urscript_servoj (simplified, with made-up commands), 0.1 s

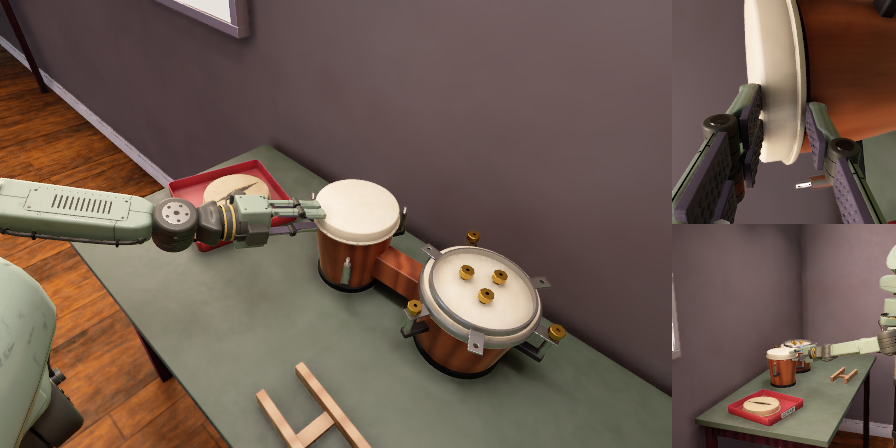R joints -62 99 104 134 16 -12 -16, 686 -221 184, 49 -84 -23, -12 20 -97, 30. Torso joints 620. Base. Camera 122 -303 697, 74 4 -68, 12 -99 7
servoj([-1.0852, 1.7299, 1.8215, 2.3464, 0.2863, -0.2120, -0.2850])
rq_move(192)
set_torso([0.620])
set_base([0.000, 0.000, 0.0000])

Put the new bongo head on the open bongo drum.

servoj([-1.0845, 1.7140, 1.8319, 2.3439, 0.2969, -0.2138, -0.2767])
rq_move(204)
set_base([0.000, 0.000, -0.0001])
